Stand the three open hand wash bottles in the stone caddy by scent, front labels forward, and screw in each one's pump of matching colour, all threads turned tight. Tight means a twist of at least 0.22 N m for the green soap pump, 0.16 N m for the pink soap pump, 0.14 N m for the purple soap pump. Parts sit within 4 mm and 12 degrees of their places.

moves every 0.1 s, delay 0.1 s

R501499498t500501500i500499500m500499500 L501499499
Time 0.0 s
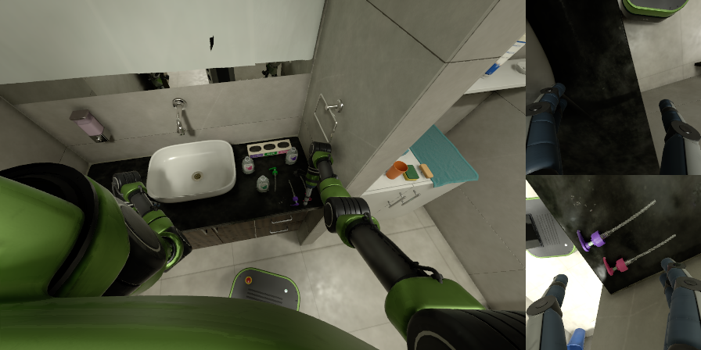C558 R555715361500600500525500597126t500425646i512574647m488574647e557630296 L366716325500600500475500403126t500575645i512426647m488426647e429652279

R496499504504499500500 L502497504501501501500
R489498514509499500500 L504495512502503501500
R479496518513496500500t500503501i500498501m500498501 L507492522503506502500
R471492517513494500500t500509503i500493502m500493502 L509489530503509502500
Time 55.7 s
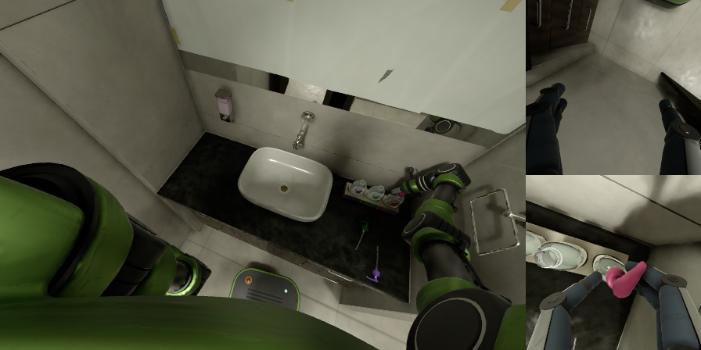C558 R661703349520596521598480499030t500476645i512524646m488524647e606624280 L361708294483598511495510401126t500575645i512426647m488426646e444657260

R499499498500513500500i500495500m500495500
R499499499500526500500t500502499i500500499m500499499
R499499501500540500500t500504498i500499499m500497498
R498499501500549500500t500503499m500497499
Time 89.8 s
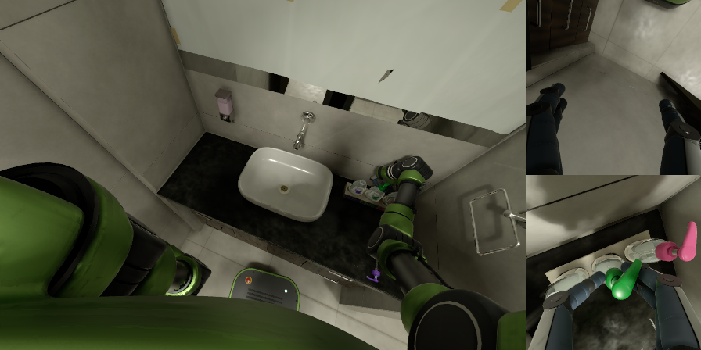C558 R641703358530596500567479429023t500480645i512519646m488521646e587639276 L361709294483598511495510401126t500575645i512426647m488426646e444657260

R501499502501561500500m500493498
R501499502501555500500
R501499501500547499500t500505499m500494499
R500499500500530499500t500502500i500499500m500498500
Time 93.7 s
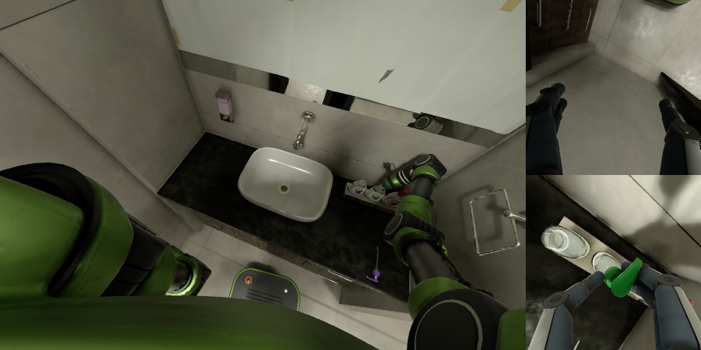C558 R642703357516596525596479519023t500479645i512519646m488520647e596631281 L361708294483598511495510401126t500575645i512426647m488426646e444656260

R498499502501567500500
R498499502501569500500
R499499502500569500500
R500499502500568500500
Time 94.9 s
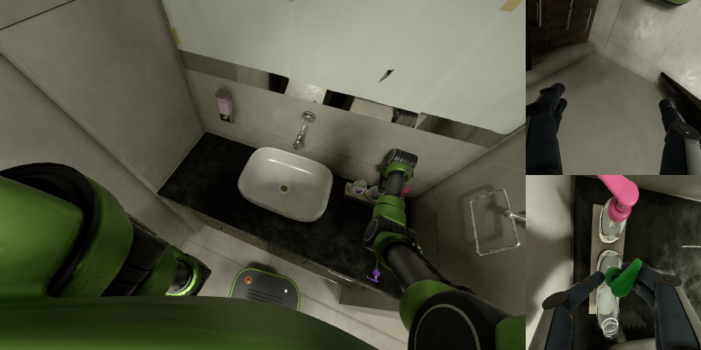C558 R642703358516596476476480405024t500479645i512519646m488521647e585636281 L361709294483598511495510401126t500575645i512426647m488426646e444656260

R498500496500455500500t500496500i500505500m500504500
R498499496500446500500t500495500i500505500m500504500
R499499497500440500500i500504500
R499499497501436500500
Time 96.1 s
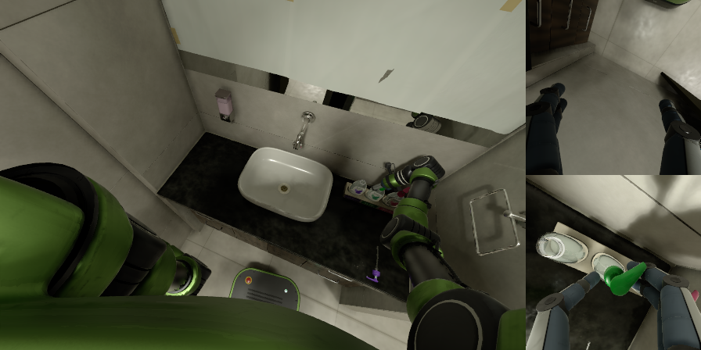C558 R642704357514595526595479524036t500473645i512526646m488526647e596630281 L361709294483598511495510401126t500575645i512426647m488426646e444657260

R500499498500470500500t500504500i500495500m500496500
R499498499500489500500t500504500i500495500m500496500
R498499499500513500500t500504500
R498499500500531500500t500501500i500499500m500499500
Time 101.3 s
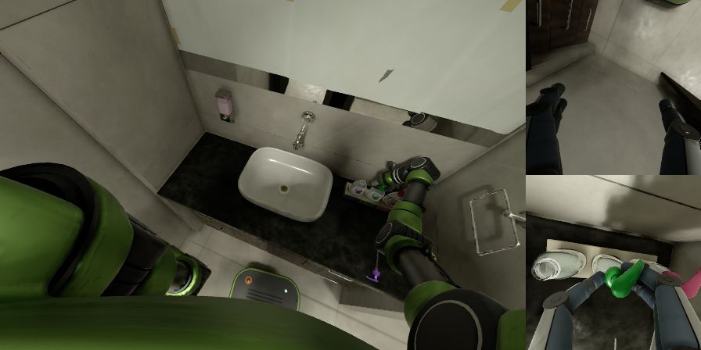C558 R641704357524596517596480480021t500481644i512519646m488520646e592635277 L361709294483598511495510401126t500575645i512426647m488426646e444657260

R499499500500526500500
R499499500500526500500
R499499500500526500500
R500499500500526499500t500515495i500489496m500485495
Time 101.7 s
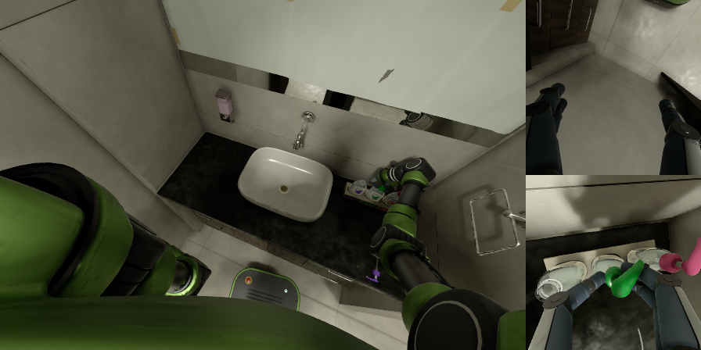C558 R641704358528596508585480451021t500481644i512519646m488520646e589638276 L361709294483598511495510401126t500575645i512426647m488426646e444657260

R500499500500526499500t500517494i500487495m500484494
R500500500500526499500t500519492i500485494m500482493
R501500500500526499500t500520491i500485494m500481492
R501500500500521499500t500519492
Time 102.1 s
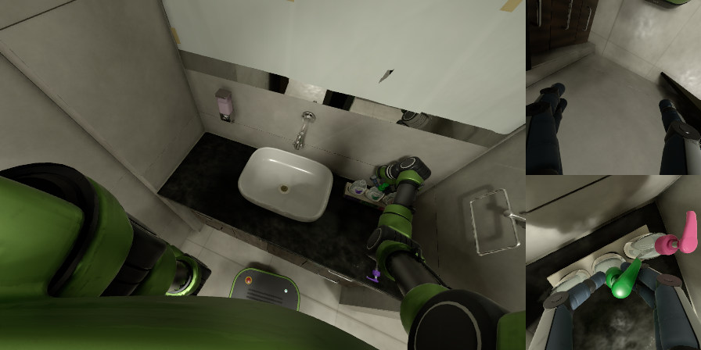C558 R641704358529596499565480427020t500482644i512518646m488520646e587639275 L361709294483598511495510401126t500575645i512426647m488426646e445657260

R501499500500515499500m500480492
R500499499501511500500
R500499499500496500500
hold
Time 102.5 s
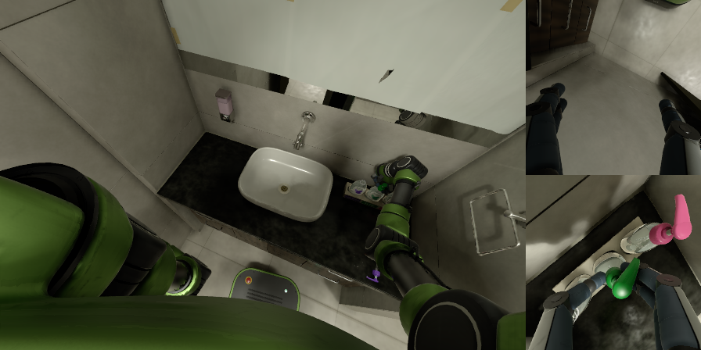C558 R641704358528596494551480417020t500482644i512518646m488520646e586639275 L361709294483598511495510401126t500575645i512426647m488426646e445656260

hold
hold
hold
R500500498500493500500
R500499498500487500500t500514495i500489496m500484494
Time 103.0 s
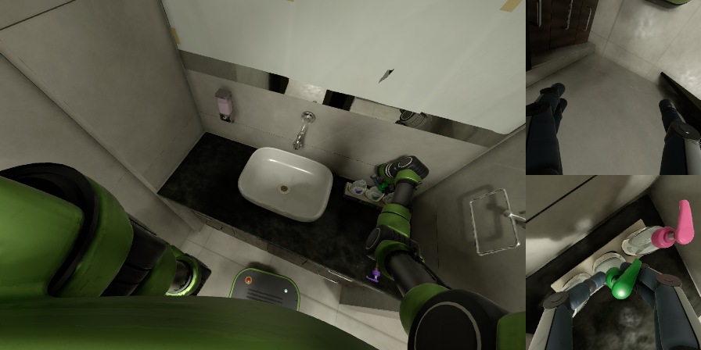C558 R641704358529596496557480421020t500482644i512518646m488520646e586639275 L361709294483598511495510401126t500575645i512426647m488426646e444657260

R501499497500485500500t500505499i500496499m500495499
R501499497500489500500t500499500i500501500m500501500
R501499497t500498500i500502500m500502500
R501498498t500497500i500503500m500503500
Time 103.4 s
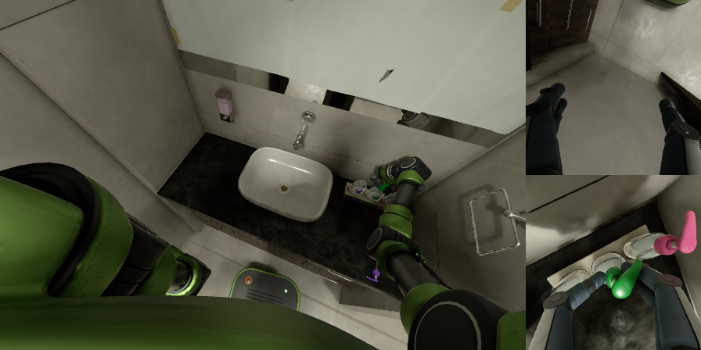C558 R641704358529596501568480430022t500481644i512519646m488521647e587639275 L361709294483598511495510401126t500575645i512426647m488426646e444657260

R501491498500504499500t500496500i500504500m500504500
R500482499500509499500t500491501i500508500m500507500
R499471499500515499500t500491501
R499462499500519499500t500494501
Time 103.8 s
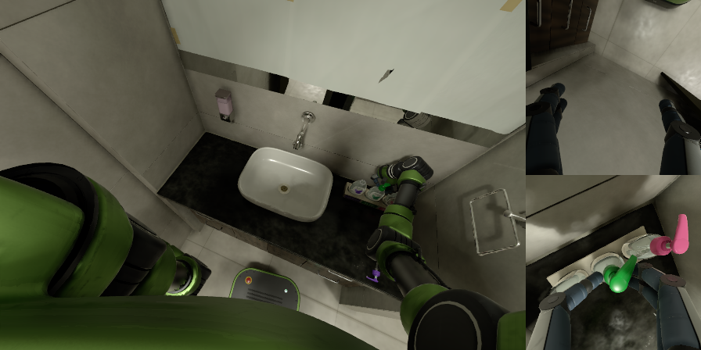C558 R642701357529596500567479428032t500475644i512524646m488526647e586640274 L361709294483598511495510401126t500575645i512426647m488426646e444656260

R499455496500519497500i500503500
R498450492499515494500
R496451485497505490500
R494454479496494487500
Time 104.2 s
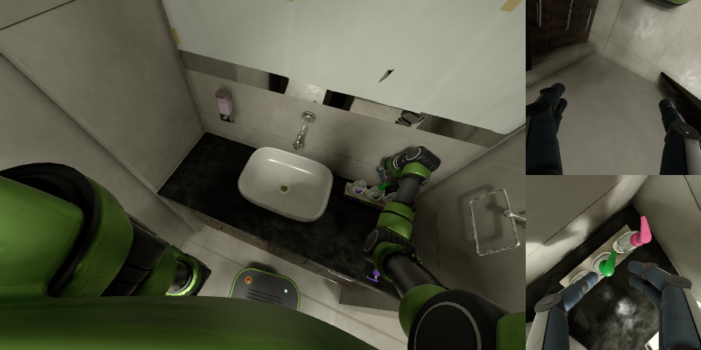C558 R641687356532595493549477416042t500470645i512529646m488530647e584641274 L361709294483598511495510401126t500575645i512426647m488426646e444657260

R493465473493482485500
R493476469491473485500
R493488468490467486500
R493497468489465487500
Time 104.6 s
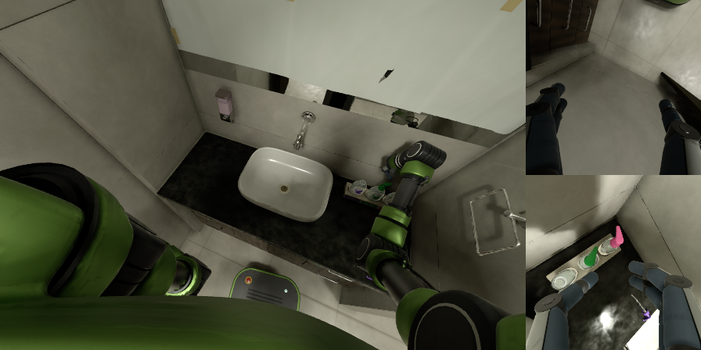C558 R640673348548587494557463426043t500470645i512530646m488530647e579645269 L361709294483598511495510401126t500575645i512426647m488426646e445657260

R493504469488464488500
R494508469487463489500
R494511468487463490500
R494513468487463490500
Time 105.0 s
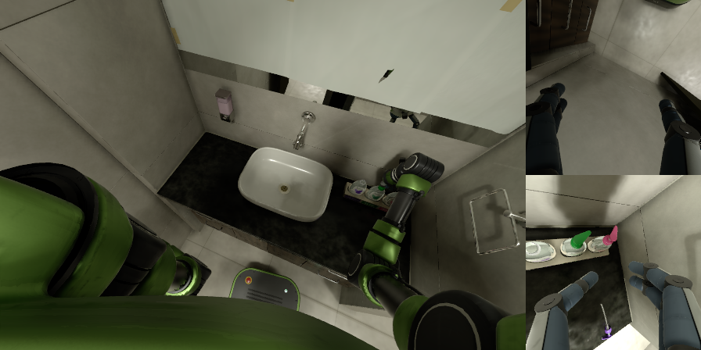C558 R638673338561579507575445462043t500470645i512530646m488530647e573650259 L361709294483598511495510401126t500575645i512426647m488426646e445657260

R494515467487464491500
R494516467486464491500t500501500m500499500
R494518467485464491500i500499500
R494519467485464492500
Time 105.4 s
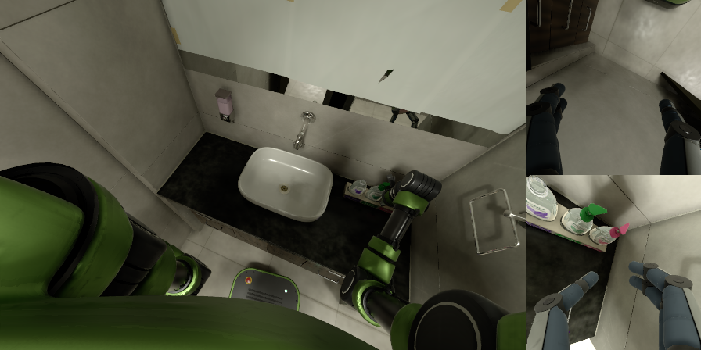C558 R636678327563574523575434506043t500470645i512530646m488530647e567654248 L361709295483598511495510401126t500575645i512426647m488426646e445657261

R494521466485464492500
R494521466485464493500
R494522466484463493500
R494523466484464493500
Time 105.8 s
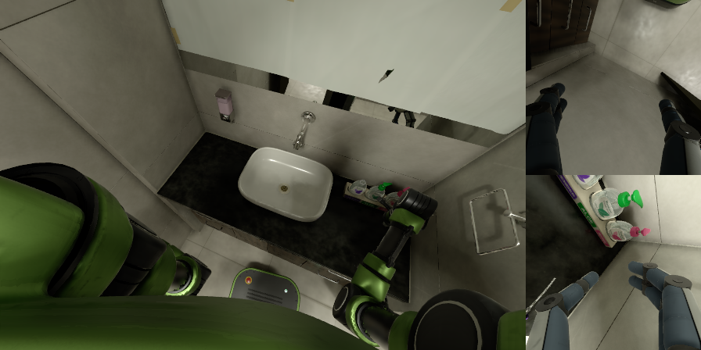C558 R633685316557573537556432548041t500470645i512529646m488529647e560656238 L361709295483598511495510401126t500575645i512426647m488426646e445657261

R493524466484464493500
R493524466483464494500
R494524466483464494500
R494524466482464495500
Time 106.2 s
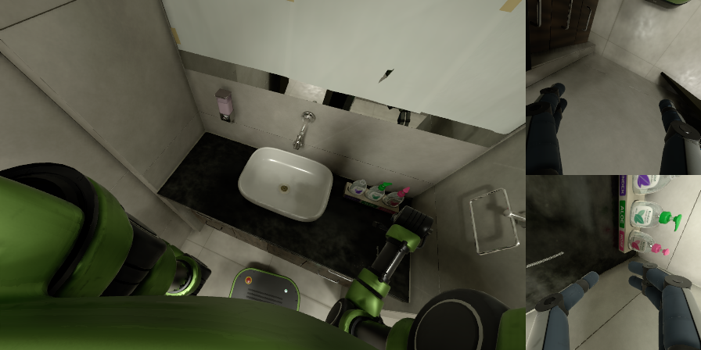C558 R631694304545577545522442578041t500470645i512529646m488529647e553657230 L361709295483598511495510401126t500575645i512426647m488426646e445657261

R494525466482464496500
R493525467482464496500
R494525467482465497500
R493525468481465497500
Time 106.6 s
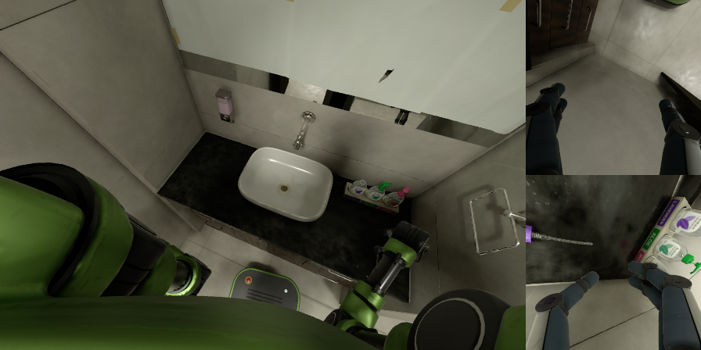C558 R628703293530585544481460590041t500470645i512529646m488529647e547656224 L361709295483598511495510401126t500575645i512426647m488426646e445657261

R494525468481465498500
R493525468481465498500
R494524469481466499500
R494524471481467500500
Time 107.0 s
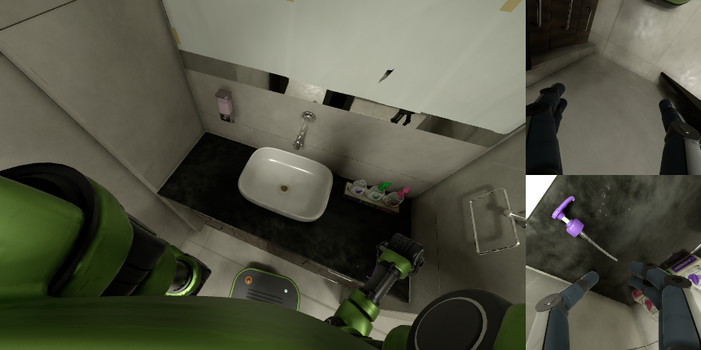C558 R626712282515593533443481580041t500470645i512529646m488529647e543655220 L361709295483598511495510401126t500575645i512426647m488426646e445657261

R494522473482469500500
R495520475484472500500
R495516480487477501500
R496512484489482501500
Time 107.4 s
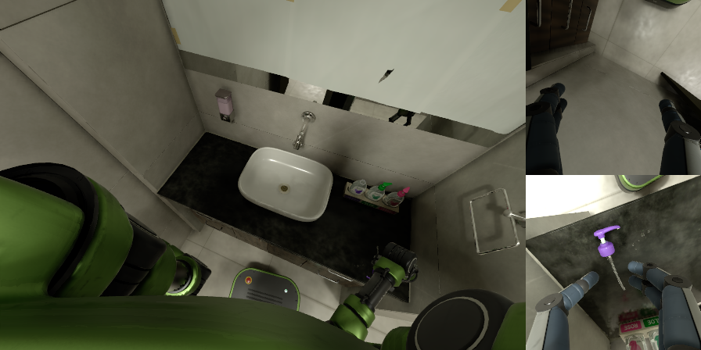C558 R623720272505599515417496555041t500470645i512529646m488529647e539654219 L361709295483598511495510401126t500575645i512426647m488426646e445657261

R498507490493489500500
R499503495497495500500
hold
hold
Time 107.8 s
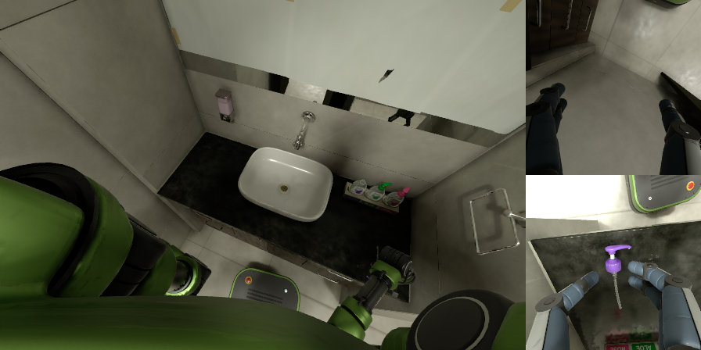C558 R622723268503600506409500540041t500470645i512529646m488529647e538654218 L361709295483598511495510401126t500575645i512426647m488426646e445657261

hold
R501506499t500502499i500499500m500498499
R501512499t500506499i500496500m500495499
R501519499t500501500i500499500m500499500
R501522500t500504500i500497500m500496500
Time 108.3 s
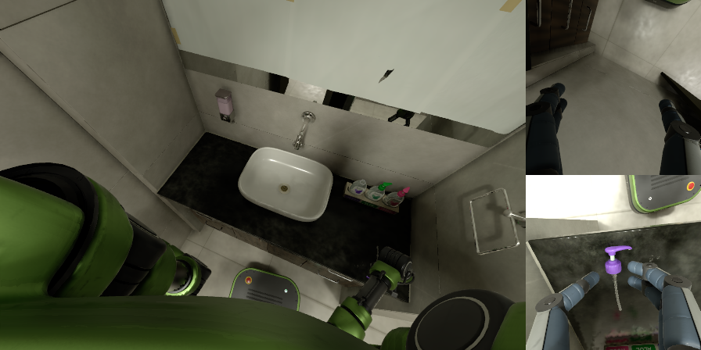C558 R622725267502600506409500540038t500473645i512528646m488527646e538654218 L361709295483598511495510401126t500575645i512426647m488426646e445657261

R501521500t500499501i500499501m500500501
R501517499
R500510499m500501500
hold
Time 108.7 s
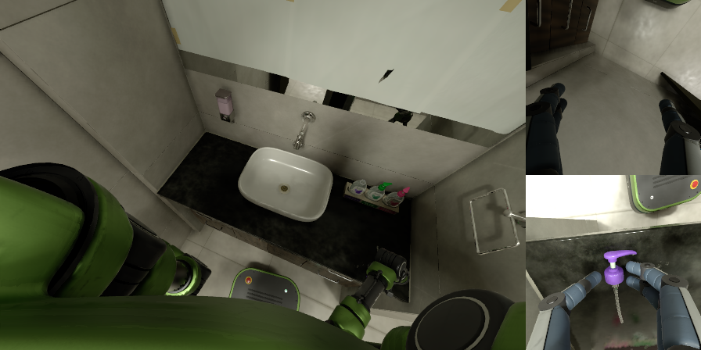C558 R622732268502600506409500540035t500474645i512526647m488526647e540655219 L361709295483598511495510401126t500575645i512426647m488426646e445657261

hold
Rt500505500i500495500m500495500
Ri500494500
Rt500506500i500494500m500495500
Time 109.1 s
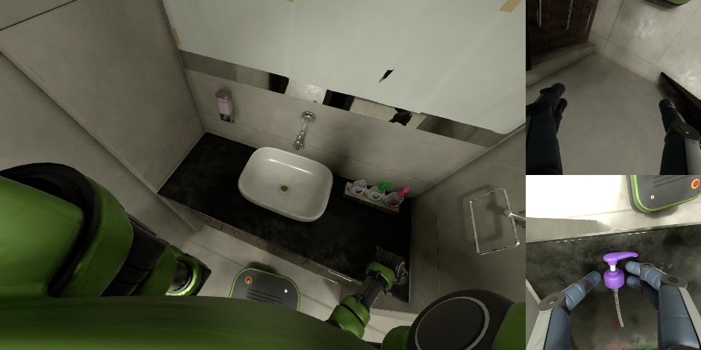C558 R622733268503600506409500540034t500474646i512525647m488525647e540655219 L361709295483598511495510401126t500575645i512426647m488426646e445657261

Rt500505500i500495500m500495500
Rt500502499i500498499m500498499
Rt500506498i500496498m500495498
Rt500509496i500493497m500492497
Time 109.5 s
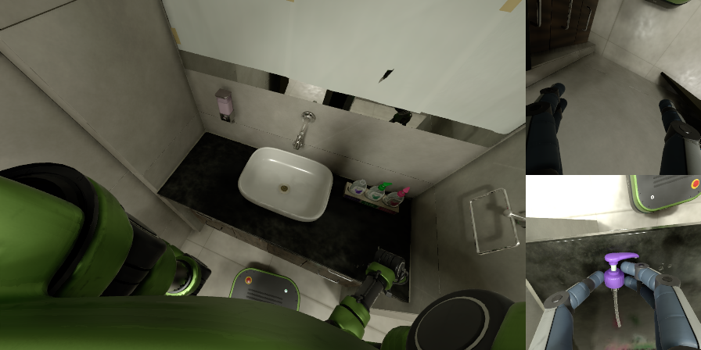C558 R622733268503600506409500540024t500479646i512519647m488522647e540655219 L361709295483598511495510401126t500575645i512426647m488426646e445657261

Rt500510496m500491497
Rm500489497
hold
hold
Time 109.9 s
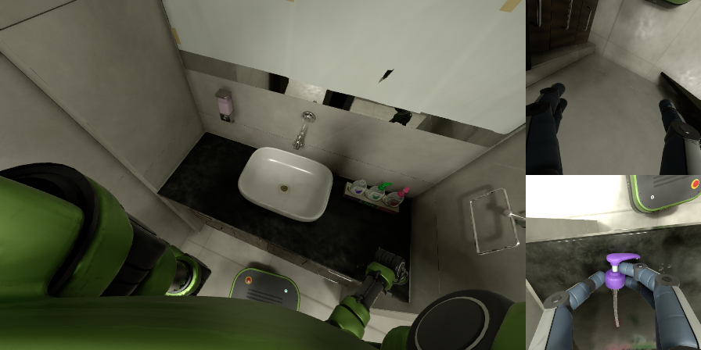C558 R622733268502600506409500541020t500481644i512516645m488522647e540655219 L361709295483598511495510401126t500575645i512426647m488426646e445657261

Rt500508498
hold
R501501499
hold
hold
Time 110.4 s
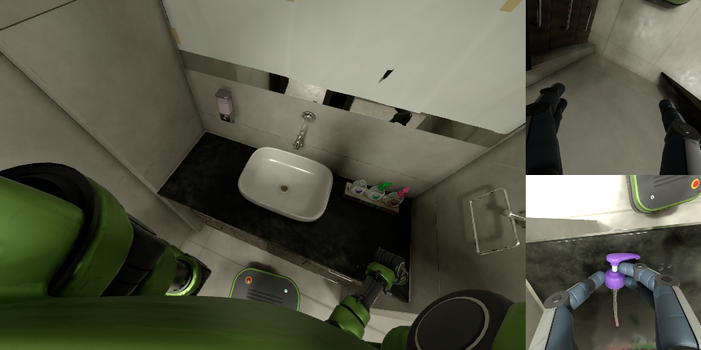C558 R622733268502600506409500540020t500481645i512516645m488521647e540655219 L361709295483598511495510401126t500575645i512426647m488426646e445657261

hold
R500493500
R500484500501501500500
R500473503503504501500
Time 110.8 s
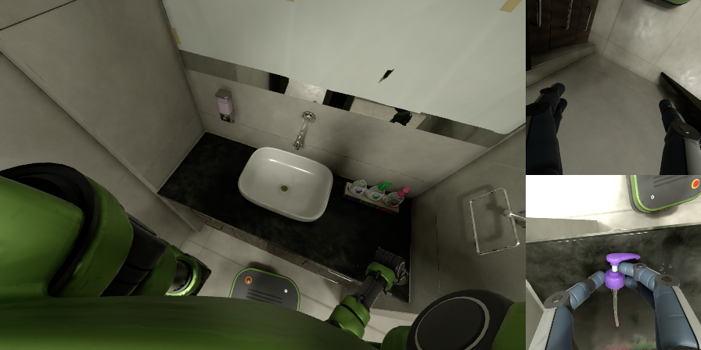C558 R622733268502600506409500541020t500481645i512516645m488521647e540655219 L361709295483598511495510401126t500575645i512426647m488426646e445657261

R500464507506507502500
R500458514511514504500
R500455520515520506500
R500457528519526509500
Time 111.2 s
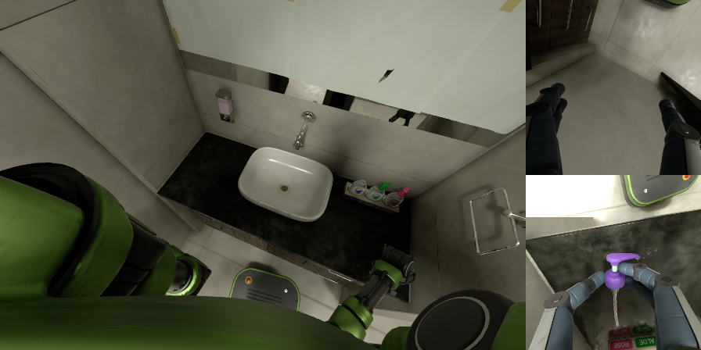C558 R622722270501599513412495548020t500481645i512515645m488521647e539654219 L361709295483598511495510401126t500575645i512426647m488426646e445657261

R499461533522529511500
R499466537523531514500
R499470538523532515500
R499473540522532517500
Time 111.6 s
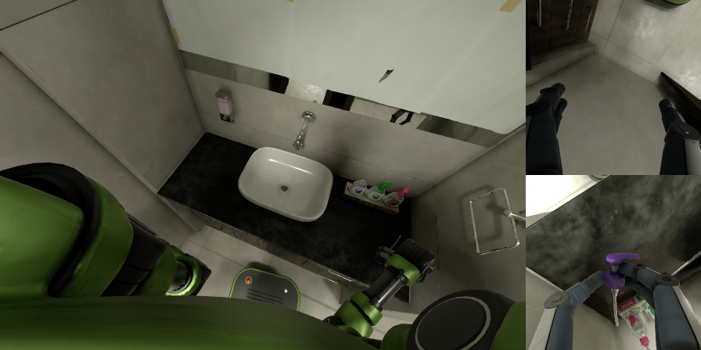C558 R622708282499593537435471570020t500481645i512515645m488521647e542655222 L361709295483598511495510401126t500575645i512426647m488426646e445657261

R498475541521532519500
R498476543521531521500
R498478543521530522500
R499479544520529523500
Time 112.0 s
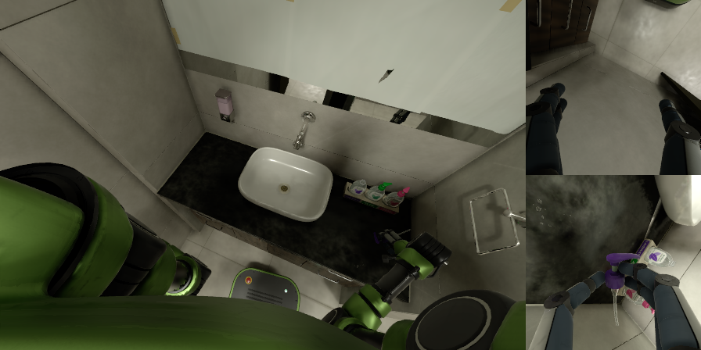C558 R621698297500579561474441577020t500481645i512515645m488521647e548656226 L361709295483598511495510401126t500575645i512426647m488426646e445657261

R499479545520528525500
R498480546520527527500
R498480547520526528500
R498481547520525529500
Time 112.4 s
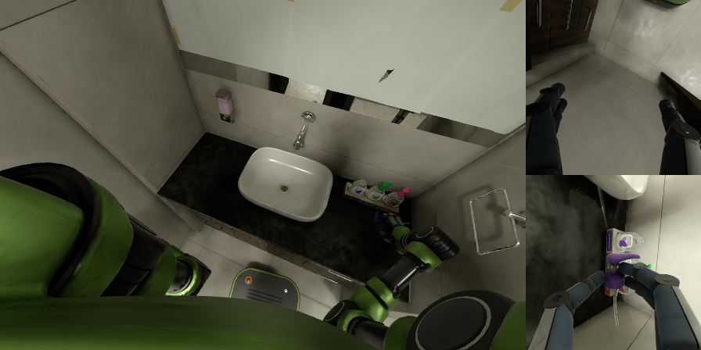C558 R621691314504563578519423561020t500481645i512515645m488521647e554657230 L361709295483598511495510401126t500575645i512426647m488426646e445657261

R499480547520524530500
R499480547521522531500
R499480548521521531500
R498480548522520532500i500497499m500488496
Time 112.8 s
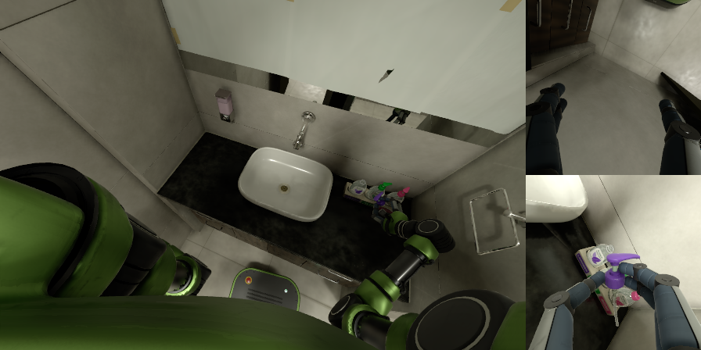C558 R620683331509545589560426531020t500481645i512515645m488521647e558656234 L361709295483598511495510401126t500575645i512426647m488426646e445657261

R499480548522519532500
R498481546522518532500
R499481545522517531500
R499483541521515529500
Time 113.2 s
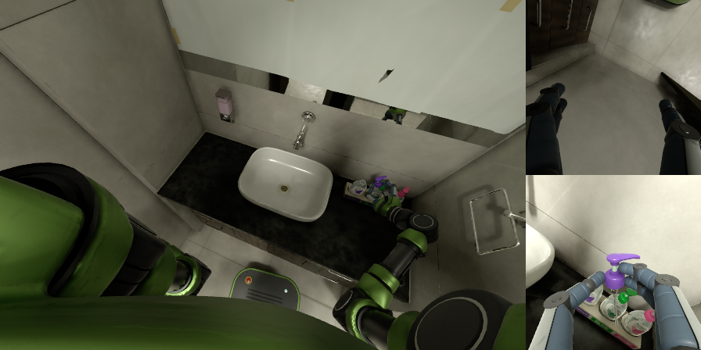C558 R620676349518526595588452497020t500481645i512515645m488521646e561656237 L361709295483598511495510401126t500575645i512426647m488426646e444657261

R499484537519513525500
R500488529516511520500
R500491522512508516500
R500495512507505510500
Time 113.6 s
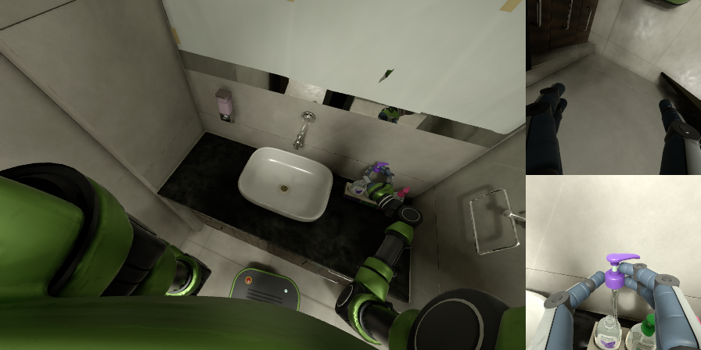C558 R620670362528511596595485474020t500481645i512515645m488521646e563656241 L361709295483598511495510401126t500575645i512426647m488426646e444657261

hold
hold
hold
hold
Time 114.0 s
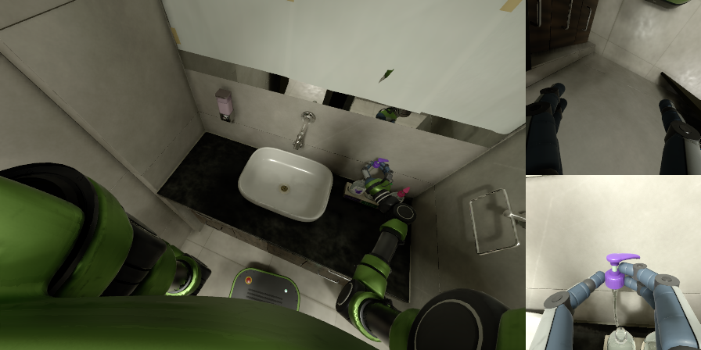C558 R620668366531507595595495469020t500481645i512515645m488521646e564656242 L361709295483598511495510401126t500575645i512426647m488426646e445657261

hold
hold
R500499499
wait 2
R500499497501500499500
R500500495501500498500
R500504494
R500509494500500498500
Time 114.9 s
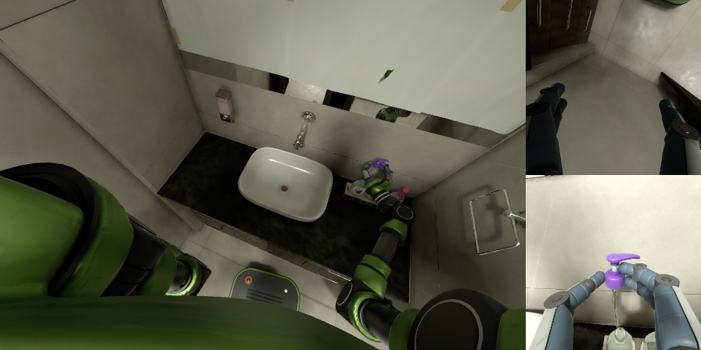C558 R620668365531506595595494469020t500481645i512515645m488521646e564656241 L361709295483598511495510401126t500575645i512426647m488426646e445657261

R500517496
R501524497
R502531499
R502537499
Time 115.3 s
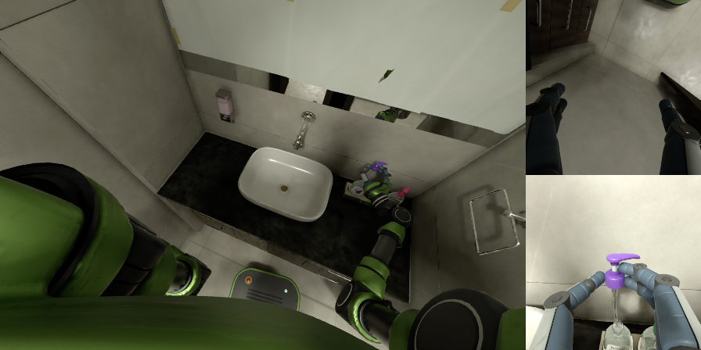C558 R620674364531506595595492469020t500481645i512515645m488521646e564656241 L361709295483598511495510401126t500575645i512426647m488426646e445657261

R502540499
R502541499
R502538499
R502533499
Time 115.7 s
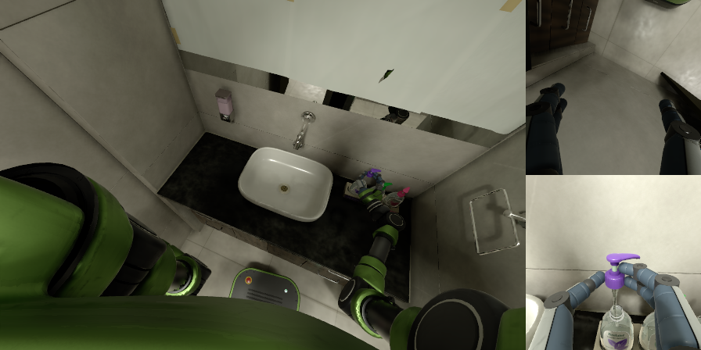C558 R621687364531506595595493469020t500481645i512515645m488521646e566655244 L361709295483598511495510401126t500575645i512426647m488426646e444657261

R501526498
R500518499
R500510499
R500504499
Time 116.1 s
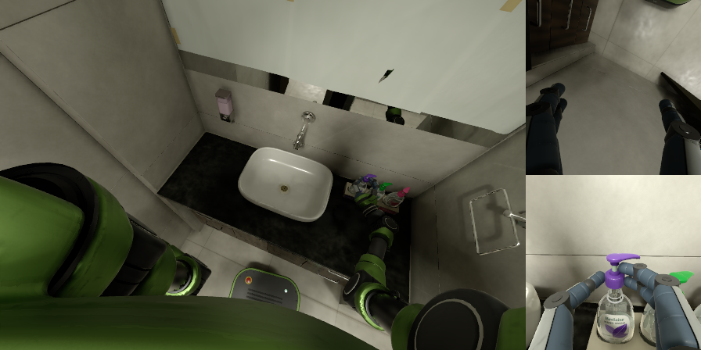C558 R621698364531506595595493469020t500481645i512515645m488521646e570654248 L361709295483598511495510401126t500575645i512426647m488426646e444657260

hold
hold
hold
R498502501497500492500
R497505502494500484500
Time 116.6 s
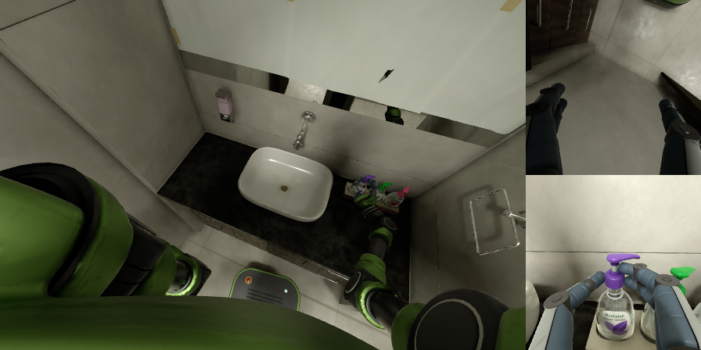C558 R621699364531506595595492469020t500481645i512515645m488521646e570654248 L361709295483598511495510401126t500575645i512426647m488426646e445657261

R497505502494500482500
R499504500495500485500
R501502499
R503501498499500497500
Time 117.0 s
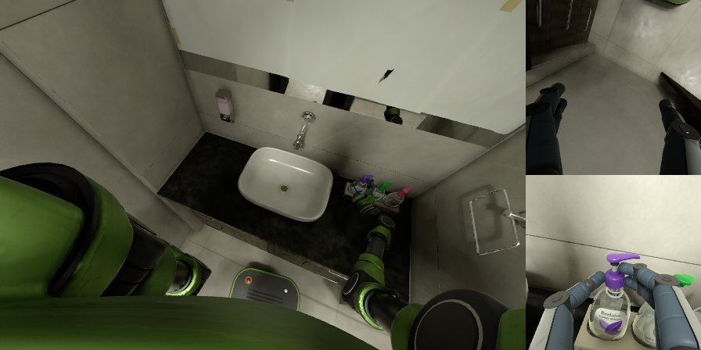C558 R620700365532506594592474470020t500481645i512515645m488521646e569654248 L361709295483598511495510401126t500575645i512426647m488426646e445657260

R504501498501500504500
R503501498503500510500
R502501498504500514500
R502501498505500515500t500506498i500498500m500490497
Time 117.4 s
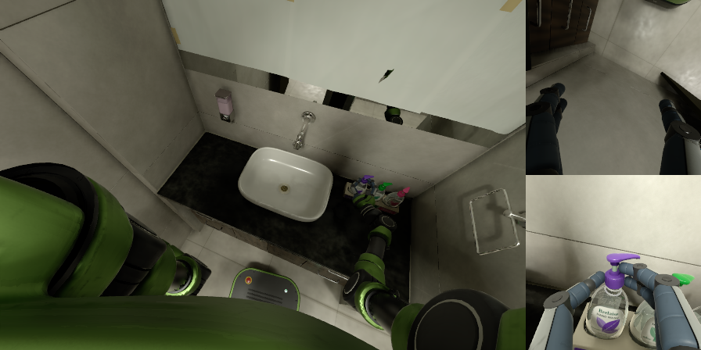C558 R621701365532507595592475471020t500481645i512515645m488521646e570654248 L361709295483598511495510401126t500575645i512426647m488426646e445657261

R501502498504500512500t500502499i500499500m500497499
R501502499503500508500t500499500i500501500m500501500
R501501499t500498500i500502500m500502500
R501500499499500503500t500501500i500501500m500501500
